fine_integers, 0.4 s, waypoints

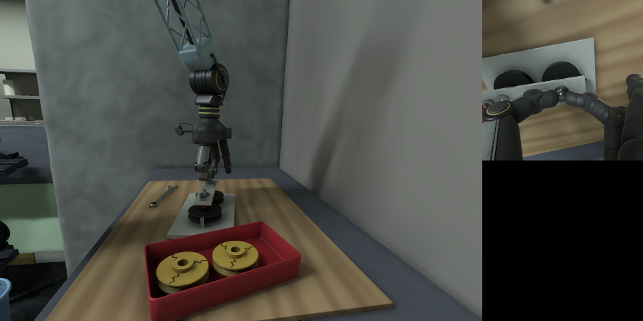R 646 289 102, 0 1 -100, 36 93 0, 8, tips 0 -18 159, 30 106 171, 0 13 161, -30 107 171. Camera 629 -373 299, 16 96 -21, 99 -16 2
64554,28931,10192,-5700,-30846,-70,776,0,-1797,15852,3034,10631,17084,0,1309,16139,-3034,10656,17053

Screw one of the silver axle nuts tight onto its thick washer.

64575,28871,10173,-13127,-28573,-53,0,0,130,14610,3034,9842,17520,0,-1706,13908,-3034,9956,17453
